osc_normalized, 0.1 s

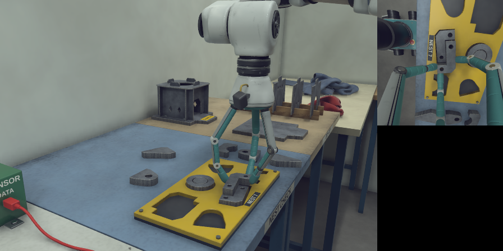R 324 -66 899, 0 0 -100, 89 -46 0, 33, tips 0 -12 200, 38 21 200, -10 7 200. Base. Camera 153 537 1185, 43 -86 -28, -89 -45 0

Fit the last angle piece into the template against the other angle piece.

[-0.002, 0.000, -0.010, 0.000, 0.000, 0.000, 0.80, 0.000, 0.000, 0.000, 0.000, 0.000, 0.000, 0.000, 0.000, 0.000, 0.000, 0.000, 0.000]
